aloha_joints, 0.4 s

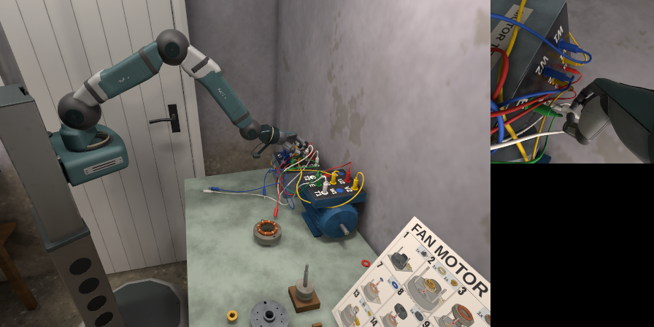R joints 31 55 92 -37 -71, 674 -397 164, 29 -84 -46, 95 32 3, 0, tips 17 36 107, 19 57 109, 6 46 62. Torso joints 754. Base. Camera -110 -968 657, 56 67 -49, 75 -66 -3
[0.537, 0.964, 1.612, -0.643, -1.247, 0.00, 0.017, 0.036, 0.107, 0.019, 0.057, 0.109, 0.006, 0.046, 0.062, 0.754, 0.000, 0.000, 0.000]

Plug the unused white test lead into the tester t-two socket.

[0.539, 0.955, 1.607, -0.613, -1.222, 0.00, 0.018, 0.043, 0.103, 0.020, 0.049, 0.105, 0.006, 0.046, 0.062, 0.754, 0.000, 0.000, 0.001]
